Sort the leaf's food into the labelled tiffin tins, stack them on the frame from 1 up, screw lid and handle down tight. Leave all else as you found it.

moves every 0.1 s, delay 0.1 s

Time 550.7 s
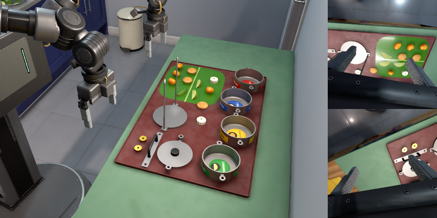C540 R456659433500600500546500589110e389574420 L495663537500600500546500589110e452585582

hold
R500498500 L500498500
R500492500e500492500 L500492500e500492500
R500485500e500484500 L499484500e500484500
R499477500e500478500 L499477499e500478500
R499473500e498477501 L499473500e498476499
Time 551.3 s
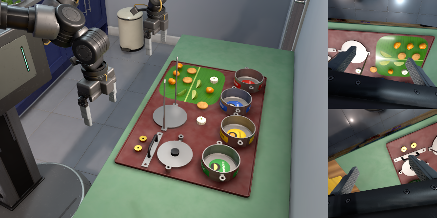C540 R456655433500600500546500589110e388569421 L495659537500600500546500589110e452579582

R500473500e498477501 L500473500e498476499
R500476500e499477501 L500476500e499477499
R500479499e500478500 L500479500e501478500
R500478499e500478500 L500478500e500478500
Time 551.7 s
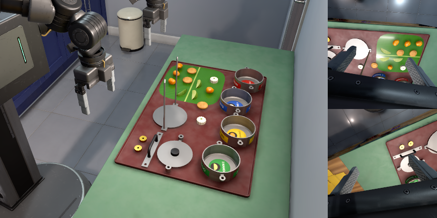C540 R456644433500600500546500589110e388559421 L495648536500600500546500589110e451570581

R500479500e500479499 L500479500e500479500
R499479500e500479500 L500479500e500479500
R499480500e500479499 L500480500e501480500
R500479500e500478500 L500479500e501479500
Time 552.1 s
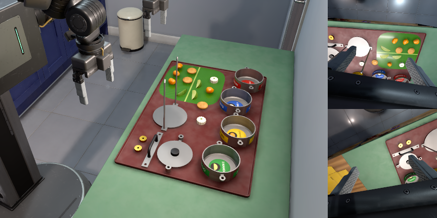C540 R456635433500600500546500589110e388551421 L495640537500600500546500589110e451561581

R500482500e502480499 L500482500e501480501
R500488500e502484498 L500488500e502484502
hold
hold
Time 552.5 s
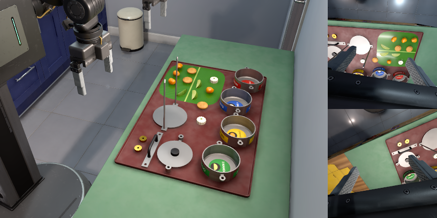C540 R456629433500600500546500589110e389544420 L495633537500600500546500589110e452555582

hold
hold
hold
R493499494500504500500 L499496509499500499460
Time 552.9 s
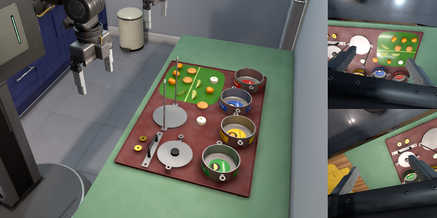C540 R456629433500600500546500589110e389544420 L495634537500600500546500589110e452555582

R485499487500508500500 L500493521497500499460e488499521
R475499479500513500500 L500492536493498498460e478501536
R467499474500517500500 L498492547490497497460e469504547
R462499469500520500500 L493497551488498497468e465512554
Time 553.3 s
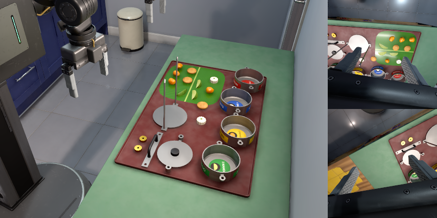C540 R449629427500600500558500582110e382541411 L496631547502600493545505589075e444556595

R461499467500521500500 L490504549486499498500e466522556
R461499465500522500500e470498456 L489513539484501499500e472536556
R462500466500522500500e472506451 L489519528484503499500e477542549
R462500465500522500500e471511450 L488525516483505499500e481546542
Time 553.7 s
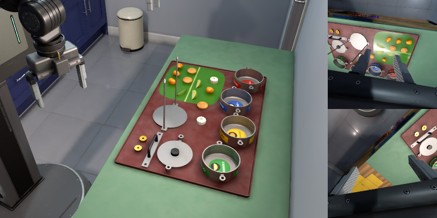C540 R433629414501600500579499561110e369540394 L492634565505596472545523586050e432569617

R461500464500522501500e469511455 L488529504483507499500e486552536
R462500466500521501500e469512460 L488529490482510498500e495556528
R465500469499519501500e471512465 L489529480482513498500
R473500476499515500500 L491526468483515497500
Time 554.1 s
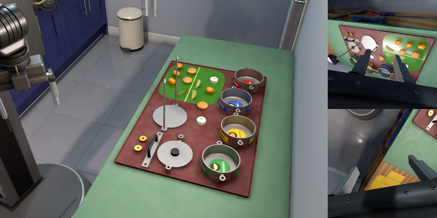C540 R417629400501600500594499534110e356545376 L487645565502586448555542572050e428591630

R483500484500510500500 L492523459484517496500
R491500491500505501500 L491519450484519496500e522549497
L490513446484521495500e530564488
L490507443485522493500e537570478
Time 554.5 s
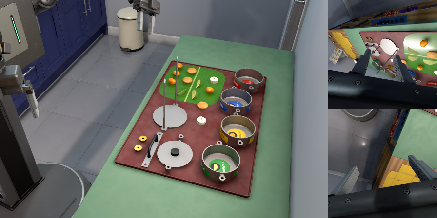C540 R411629394500600500598500522110e352546372 L483654547491572431573552545050e437612629

R501500501500500500500 L489502442487522492500e538554471
L485497441489522492500e538535467
L483493441491523491500e536517465
L480490443492524489500e535507464
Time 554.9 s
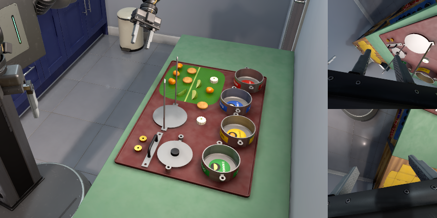C540 R411629394500600500598500522110e352546372 L478655524475561425587549510050e452629616

L479488446492524488500e536502461
L478487450494524488500e533496459
L476486453495524487500e533486458
L474485457496524486500e528480459
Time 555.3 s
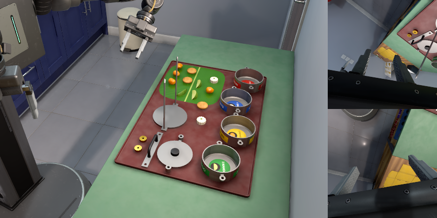C540 R411629394500600500598500522110e352546372 L469650502459559431591533475050e466627599

L472486460498524485500e528474456
L472487465500525483500e524465454
L473488470501525482500e520461453
L475490475502525481500e514452455
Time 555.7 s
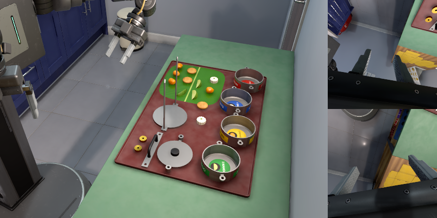C540 R411629394500600500598500522110e352546372 L458645486451568446581512443050e476614580

L477492480504524480500e508446456
L481494487506524478500e501439458
L485496493509523476500e494435458
L493498500511521475500e486434459
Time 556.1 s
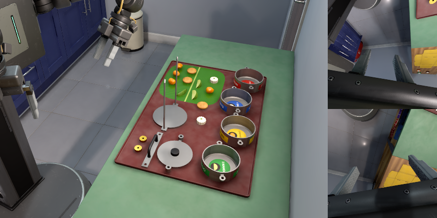C540 R411629394500600500598500522110e352546372 L449642479459585467558496418050e477590562

L500500505512520474500e479434462
L508502512514518474500e472435466
L513505516514516475500e471445469
L512511514510512482500e479466477
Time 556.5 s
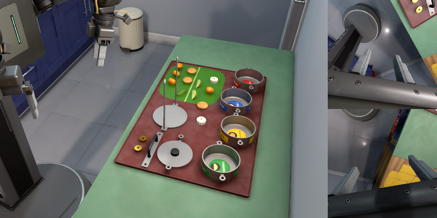C540 R411629394500600500598500522110e352546372 L450643482487599492532496405050e467565548

L508516509506509489500e488482484
L504512505e495493492
L502505502501501499500
hold
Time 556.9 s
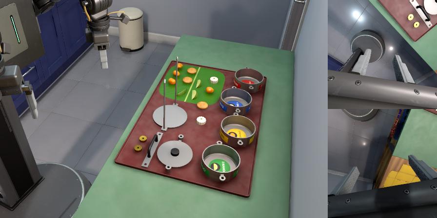C540 R411629394500600500598500522110e352546372 L453647485500600500521500402050e464560544

hold
hold
hold
B500500501
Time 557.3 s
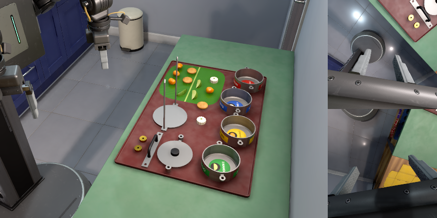C540 R411629394500600500598500522110e352546372 L453647485500600500521500402050e464560544

B500500509
B500500523
R501500501 L500500501 B500500541
L501500503 B500500555
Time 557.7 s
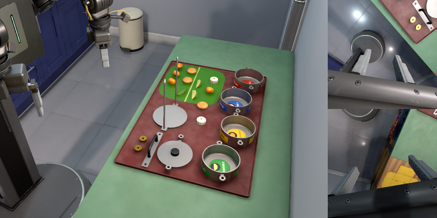C540 R417629398500600500596500528110e359546373 L453647491500600500527500404050e461560551

R502499503 B500500566
B500500570
R500499501 B500500572
B500500568
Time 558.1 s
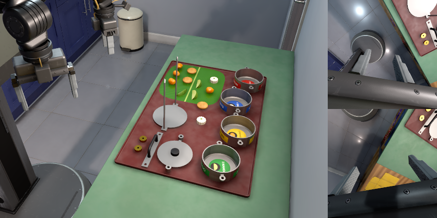C540 R436629416500600500589500546110e384546379 L453647515500600500546500411050e448560574

B500500558
B500500547
B500500532
R499500498 B501500514
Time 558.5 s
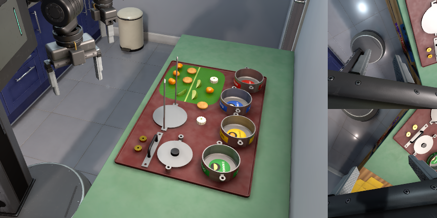C540 R447629430500600500581500558110e400546387 L449647530500600500558500418050e437560589

R498500497 L500499497 B507500503
B519500499
L502501498 B533500499
B546500499
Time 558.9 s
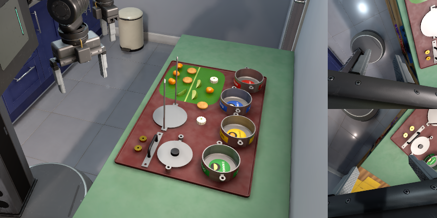C540 R452628429501600500581499559110e408546386 L454646529501600500558500419050e443560588

R507503501 B556500499
B562500500
B563500500
B559500500
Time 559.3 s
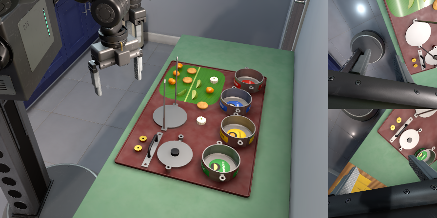C540 R479629428500600500581500559110e433546384 L481648528500600500558500419050e468560586

B552500499
B543500500
B530500500
B516500500
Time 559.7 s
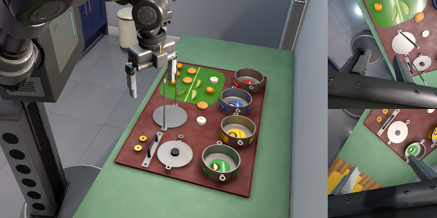C540 R498629426500600500581500559110e451546383 L500648526499600500558500418050e487560585

B504500495
B499500485
B499500471
R499500498 B500500457
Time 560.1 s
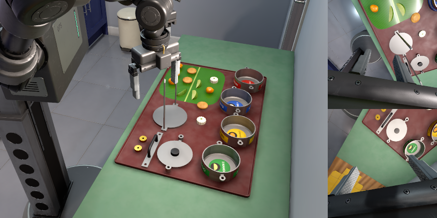C540 R494629422500600500583500555110e447546380 L501647522500600500555500416050e491560581

L503501497 B500500446
B500500436
R498499499 B500500428
B500500424
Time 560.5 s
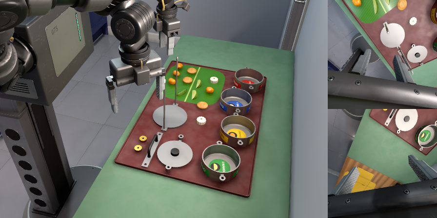C540 R481629405500600500592500540110e426546372 L505648502500600500539500408050e505560562

B500500422
B500500424
L501500500 B500500426
B500500433
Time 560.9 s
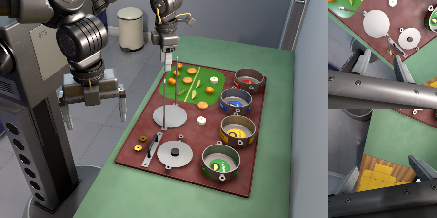C540 R458629387500600500598500518110e398546368 L503647476500600500517500402050e517560535

B500500442
B500500452
B500500464
R502500501 L501500502 B500500478
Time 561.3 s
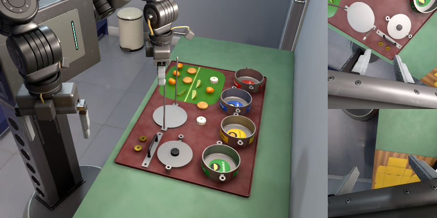C540 R441629379500600500600500504110e379546368 L499647460500600500503500400050e521560516

B500500491
R502500502
hold
L500500501
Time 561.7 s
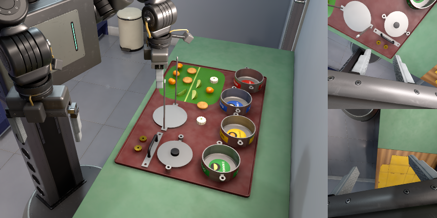C540 R440629379500600500600500502110e377546369 L499647459500600500501500400050e522560514

hold
R500500499
hold
hold
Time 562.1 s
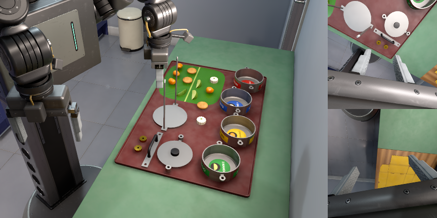C540 R440629378500600500600500502110e378546369 L499647459500600500501500400050e522560514

hold
L504498506500500500495
L509497514
L518504526
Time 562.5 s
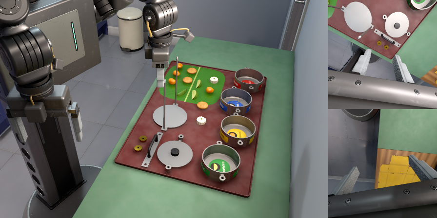C540 R440629378500600500600500502110e378546369 L501647462500600500501500400045e523560518

L524513536
L529520542
L530522542e514519544
L530524543e511521544
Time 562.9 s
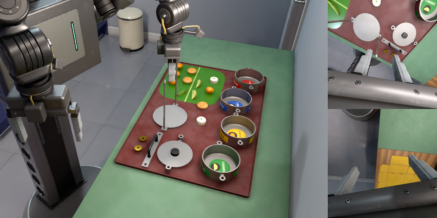C540 R440629379500600500600500502110e378546369 L512654477500600500501500400045e529567534

L528525543e510524545
L527525542e508526543
L529526542e505527543
L529527542e502528543
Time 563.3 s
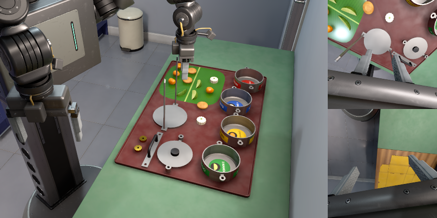C540 R440629378500600500600500502110e378546369 L523664495500600500501500400045e532577552

L528528541e500529541
L528528540e498529539
L527528540e495528537
L527530540e493527537
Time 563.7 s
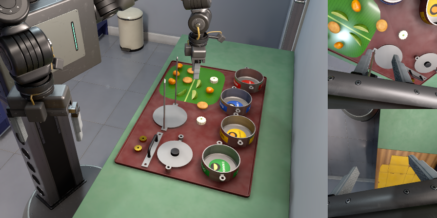C540 R440629378500600500600500502110e378546369 L535676511499600500501500400045e532589569

L527531540
L527532538
L526534537
L523536532
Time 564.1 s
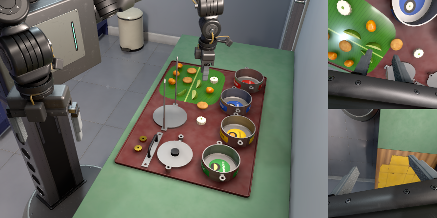C540 R440629379500600500600500502110e378546369 L546689527499600500501500400045e528601581

L520537527
L514532518e498521507
L507524509e499518506
L503513503
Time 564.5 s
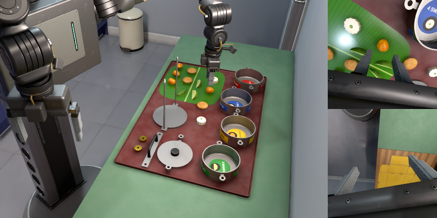C540 R440629379500600500600500502110e378546369 L552702536499600500501500400045e527609585

hold
L500500499
hold
hold
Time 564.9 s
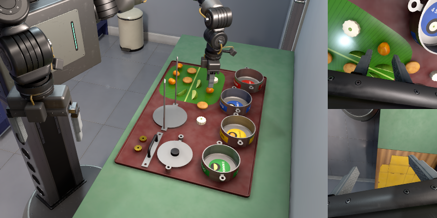C540 R440629378500600500600500502110e378546369 L552704536500600500501500400045e527610585

L500501499499494500500
L501503498499487500500
L501505498500483500500
L502508498500483500500
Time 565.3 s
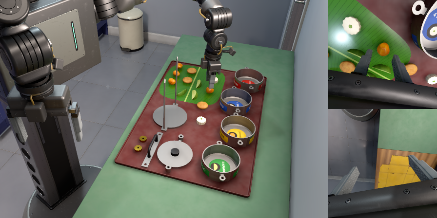C540 R440629379500600500600500502110e378546369 L552705535500600500516500401045e527610584

L501513499500488500500
L500518500500494500497
L500519500500498500496e503510496
L500518500e503512498
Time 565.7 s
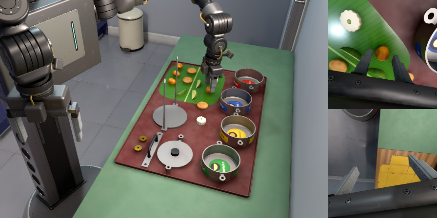C540 R440629378500600500600500502110e378546369 L553711535500600500527500404041e529613582

L500511500500500500497
hold
L500499499500500500497
hold
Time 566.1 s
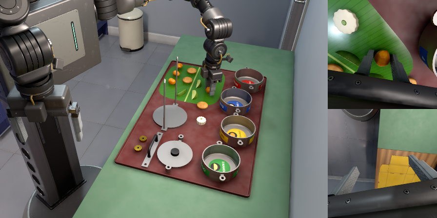C540 R440629378500600500600500502110e378546369 L553714535500600500527500404035e529615582

L500500500500500500497
hold
L500500501500500500497
hold
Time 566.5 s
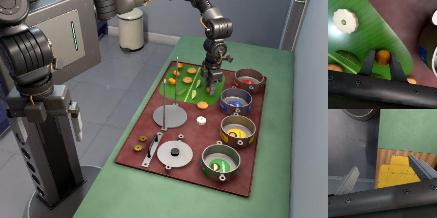C540 R440629378500600500600500502110e378546369 L553714535500600500527500404031e529615582

hold
hold
L500489499
L500477498
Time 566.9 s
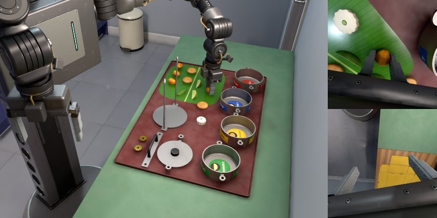C540 R440629378500600500600500502110e378546369 L553713535500600500527500404030e529614582

L502463493500499500500
L505457484500497500500
L511461470500494500500
L516470456500492500500
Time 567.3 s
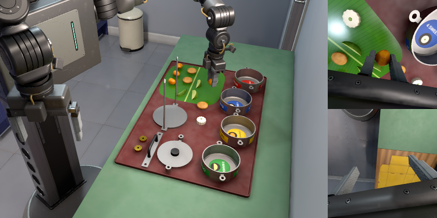C540 R440629379500600500600500502110e378546369 L555697529500600499531499405030e530609580

L519482448500490500500e521479451
L520490445500490500500e520480444
L520495445501490500500e517486443
L520499445500489500500e514495442
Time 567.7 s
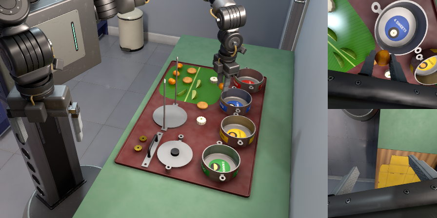C540 R440629378500600500600500502110e378546369 L563692507500600500544500410030e538602558

L520501444500489500500
L520503445500489500500
L520505445500490499500
L518507450500491499500
